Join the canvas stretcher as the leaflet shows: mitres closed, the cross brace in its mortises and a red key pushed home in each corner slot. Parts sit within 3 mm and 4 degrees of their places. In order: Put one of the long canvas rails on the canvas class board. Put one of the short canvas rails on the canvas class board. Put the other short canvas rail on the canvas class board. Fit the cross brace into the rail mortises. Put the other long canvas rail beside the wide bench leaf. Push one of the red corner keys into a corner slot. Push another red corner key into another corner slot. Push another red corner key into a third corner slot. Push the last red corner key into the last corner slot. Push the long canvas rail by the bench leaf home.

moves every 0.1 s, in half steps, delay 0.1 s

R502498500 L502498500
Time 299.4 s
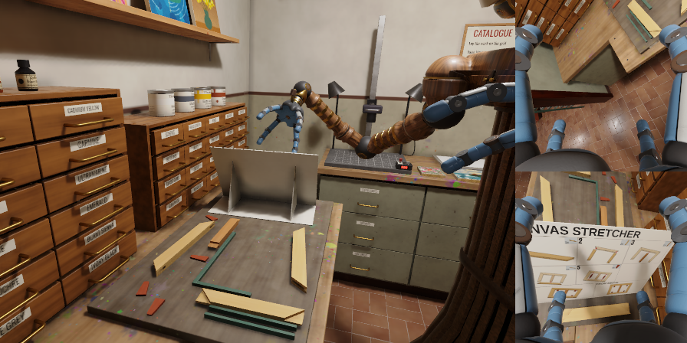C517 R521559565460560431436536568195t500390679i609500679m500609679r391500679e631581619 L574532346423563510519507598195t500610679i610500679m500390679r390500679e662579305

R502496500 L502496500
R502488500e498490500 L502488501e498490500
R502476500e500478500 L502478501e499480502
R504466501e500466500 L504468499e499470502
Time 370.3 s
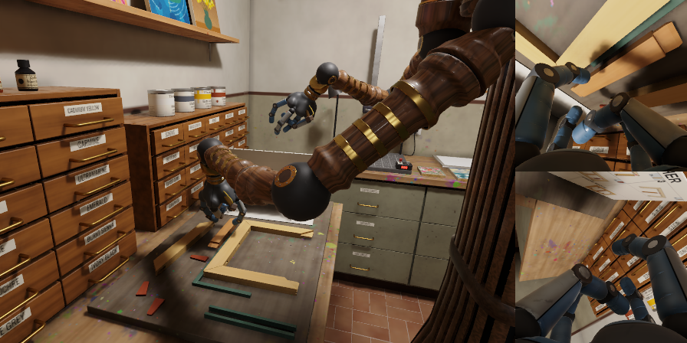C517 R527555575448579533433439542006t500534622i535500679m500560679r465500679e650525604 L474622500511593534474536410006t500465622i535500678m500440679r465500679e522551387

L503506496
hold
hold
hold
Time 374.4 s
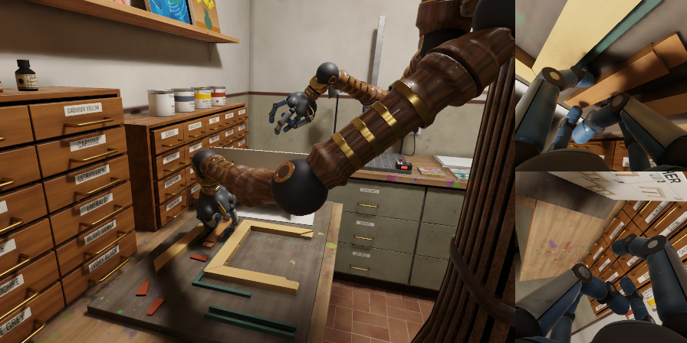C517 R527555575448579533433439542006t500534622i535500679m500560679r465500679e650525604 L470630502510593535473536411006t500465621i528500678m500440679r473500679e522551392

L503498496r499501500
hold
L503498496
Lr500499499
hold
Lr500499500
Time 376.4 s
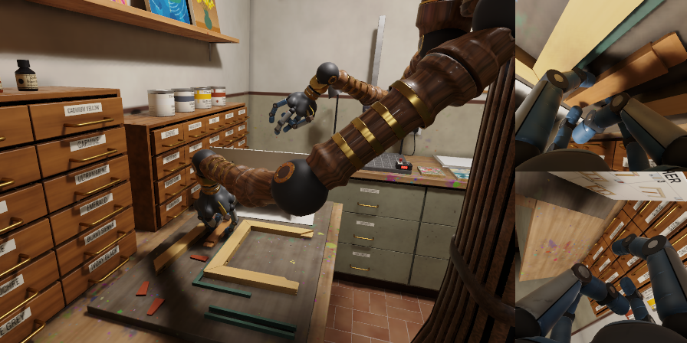C517 R527555575448579533433439542006t500534622i535500679m500560679r465500679e650525604 L470630502510593535473536411006t500466622i525500680m500440679r477500679e522552392

L503492496
L503482496
L502468499
L502456499e485482497
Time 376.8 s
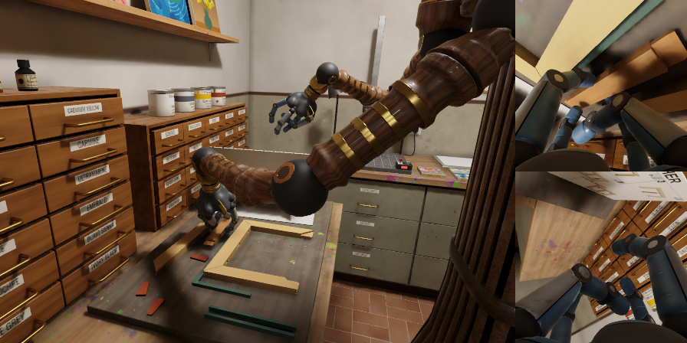C517 R527555575448579533433439542005t500534622i535500679m500560679r465500679e650525604 L470628501510593534473536411006t500465621i525500680m500440679r477501679e522551391

L506454494500496500500
L512458489499490498500
L528472480499478498500
L540486469500464500500
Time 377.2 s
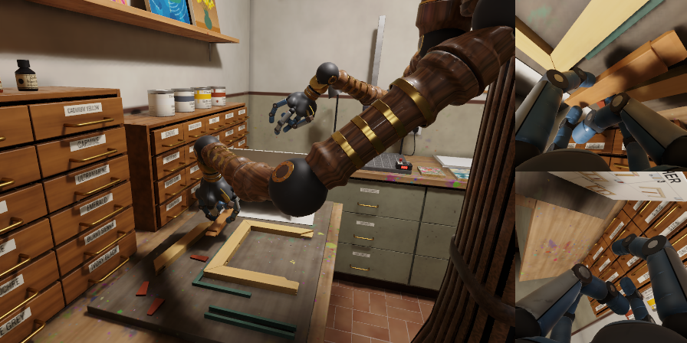C517 R527555575448579533433439542006t500534622i535500679m500560679r465500679e650525604 L472619500508593535479535409006t500465622i525500680m500440679r477501679e521550388

L555496459500452500500
L564498454500444500500
L567498455500440500500
L567500455499440498500e591562476
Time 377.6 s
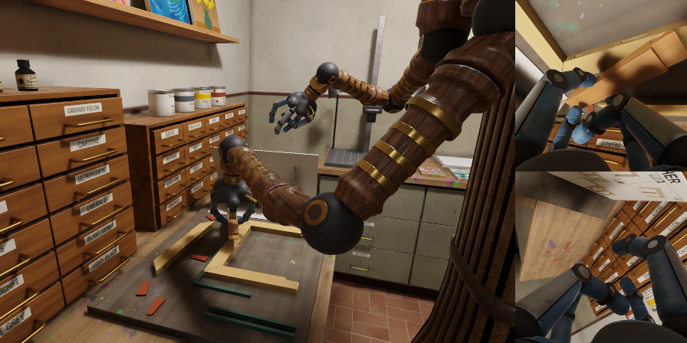C517 R527555575448579533433439542005t500534622i535500679m500560679r465500679e650525604 L483618492494593536514536408006t500465621i525500680m500440679r477501679e535563377

L565502456499440498500
L564502454497440499500
L567502455497440499500
L567502455497440499500e597540507
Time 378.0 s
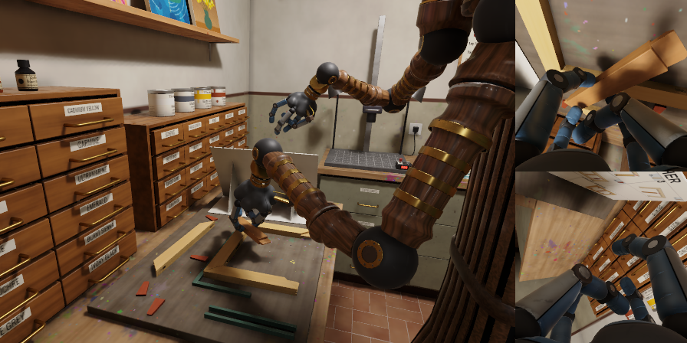C517 R527555575448579533433439542006t500534622i535500679m500560679r465500679e650525604 L496618482479593530554536424006t500465621i525500680m500440679r477501679e559577374

L565500456497440499500e550516482
L562502455497440499500e524504473
L557504458497446499500e528504485
L547506465497456499500
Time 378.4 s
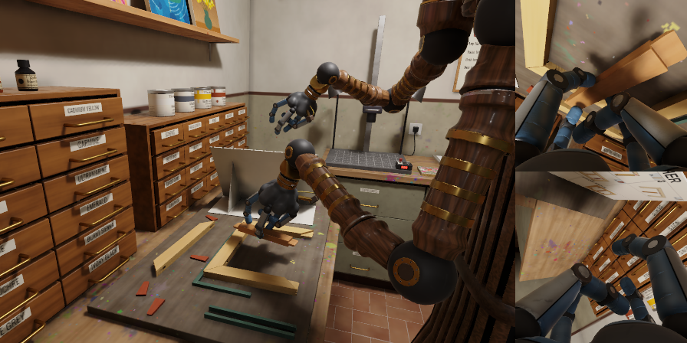C517 R527555575448579533433439542005t500534622i535500679m500560679r465500679e649525604 L510617473468593519581537455006t500465622i525500680m500440679r477501679e575582371

L534512475497470499500
L523522483496482497500
L511532492
L504538495
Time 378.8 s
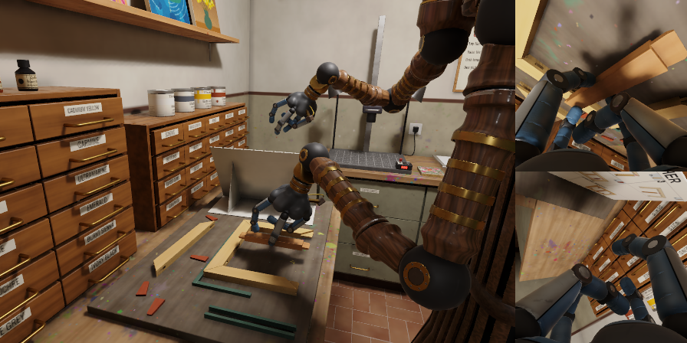C517 R527555575448579533433439542006t500534622i535500679m500560679r465500679e649525604 L516621469466593511589536472006t500465621i525500680m500440679r477501679e579583368

L502538495
L500532496500500500500
L503524496
L504514498
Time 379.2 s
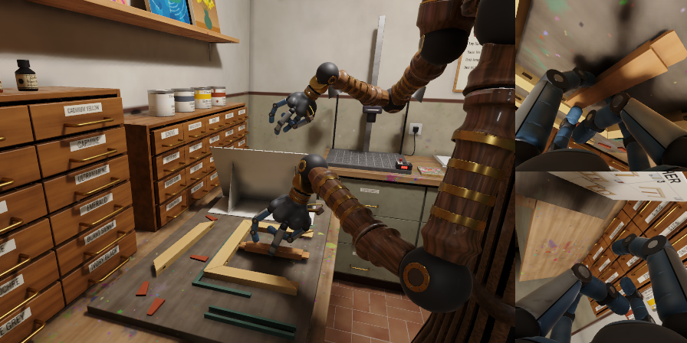C517 R527555575448579533433439542006t500534622i535500679m500560679r465500679e649525604 L516629468466593510589536472006t500466622i525500680m500440679r477501679e578582366

hold
hold
hold
hold
L502500499
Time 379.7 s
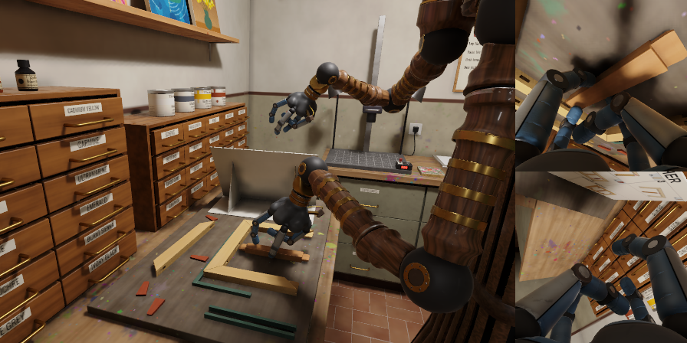C517 R527555575448579533433439542005t500534622i535500679m500560679r465500679e649525604 L516630469466593510589536472006t500465621i525500680m500440679r477501679e578582366

L502502499
L497500499
L496500500
L491500500
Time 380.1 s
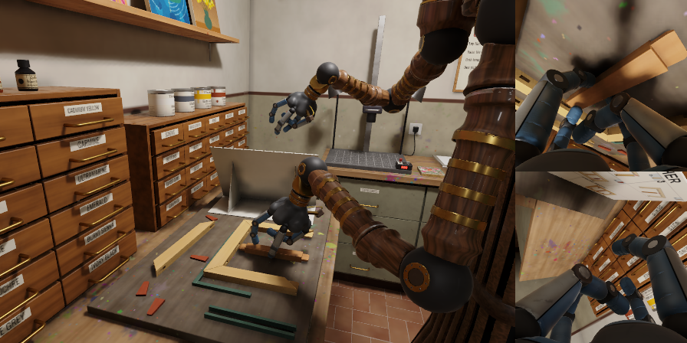C517 R527555575448579533433438542006t500534622i535500679m500560679r465500679e649525604 L515630469466593510589536472006t500465621i525500680m500440679r477501679e578582366

L488500502
L486500503e509506518
L487500500e509506518
L487500500
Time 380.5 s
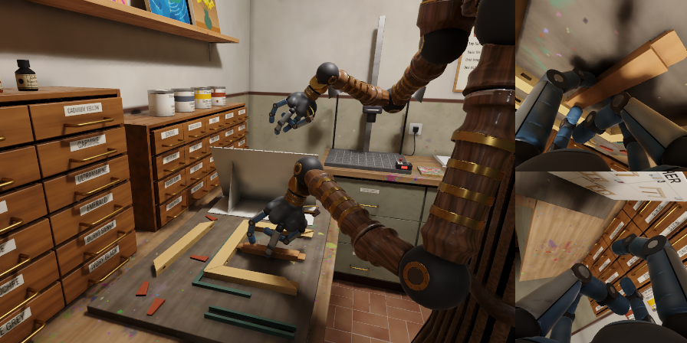C517 R527555575448579533433439542005t500534622i535500679m500560679r465500679e649525604 L513630470466594510589535472006t500465622i525500680m500440679r478501679e579583369

L487500500
L489500501
L491500500501502502500
L493500499
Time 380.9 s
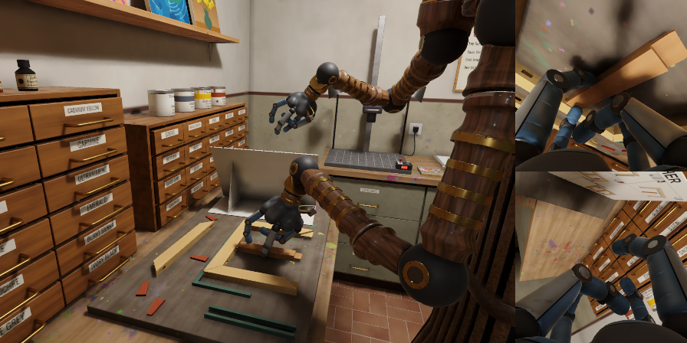C517 R527555575448579533433439542006t500534622i535500679m500560679r465500679e649525604 L510630470466593510589535472006t500465621i525500680m500440679r478501679e580584371

L495500498
hold
hold
hold
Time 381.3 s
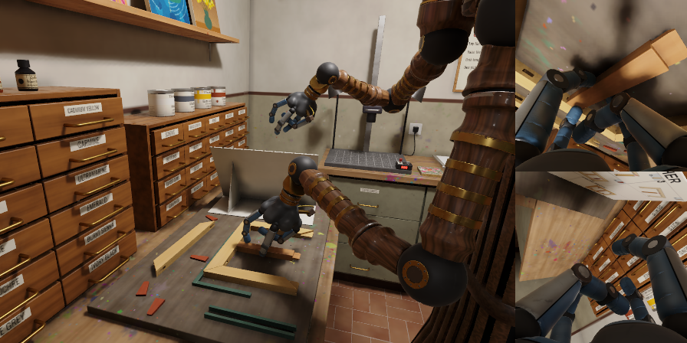C517 R527555575448579533433439542006t500534622i535500679m500560679r465500679e649525604 L509630471466593511589536471006t500466622i525501680m500440679r478502679e580584371

hold
Li508500500r492500500
hold
Li508500499
Li507500500r491499500
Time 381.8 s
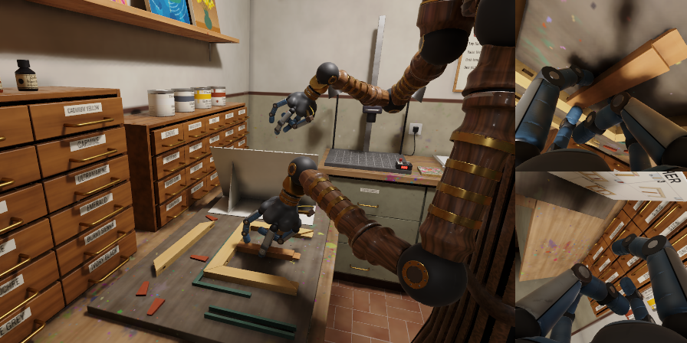C517 R527555575448579533433439542005t500534622i535500679m500560679r465500679e649525604 L509631471466593511589536472006t500465621i531501679m500440679r472502679e580584371

Li503499500r494499500
Lr496499500
hold
hold
hold
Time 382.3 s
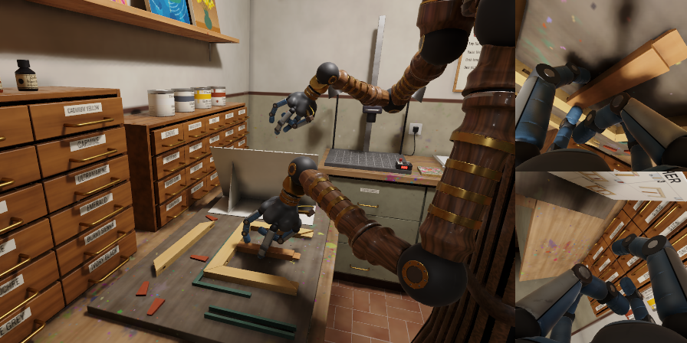C517 R527555575448579533433439542006t500534622i535500679m500560679r465500679e649525604 L509630471466593511589536472006t500465621i535500679m500440679r465501679e580584371

hold
hold
hold
L501492497
L501482497
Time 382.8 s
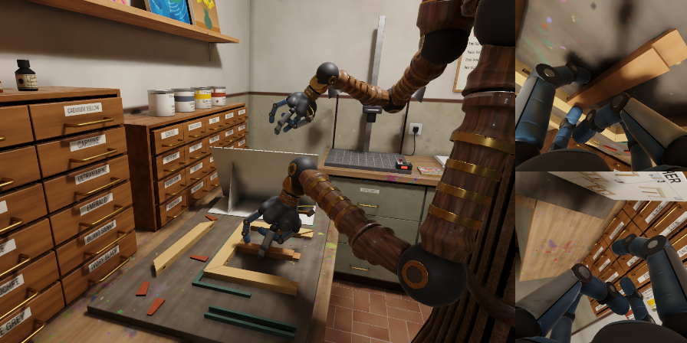C517 R527555575448579533433439542006t500534622i535500679m500560679r465500679e649525604 L509630471466593511589536472006t500466622i535500679m500440679r465501679e580584371

L501468497
L499458498500502500500
L487460500500512500500
L470468500501522502500
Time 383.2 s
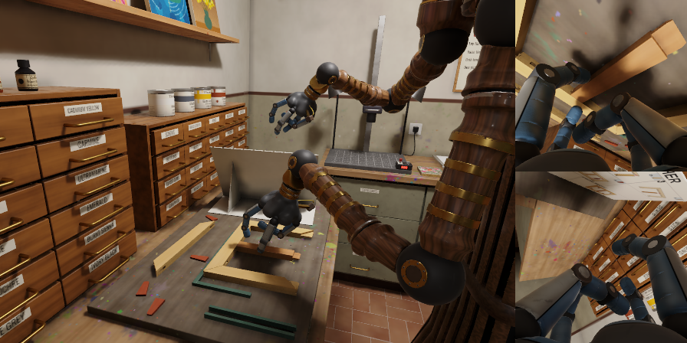C517 R527555575448579533433439542005t500534622i535500679m500560679r465500679e649525604 L508624471466593511589536471006t500465621i535500679m500440679r465501679e579584373

L453482501502536504500
L436494503502546504500
L422498503504554503500
L419500505506558503500
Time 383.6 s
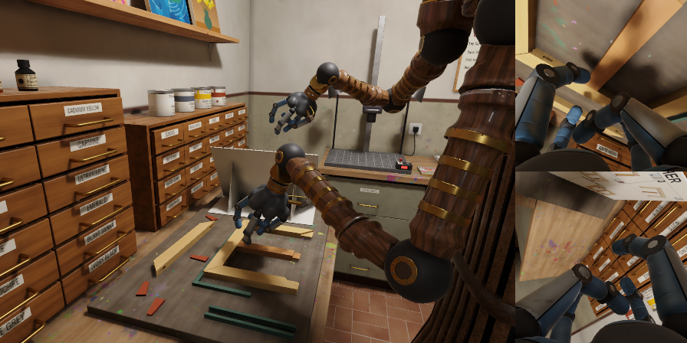C517 R527555575448579533433438542006t500534622i535500679m500560679r465500679e649525604 L499620472468593519578537450006t500465621i535500679m500440679r465500679e571581370

L418498503506560503500
L416498504506560503500
L414498505508560502500
L416498504508560502500
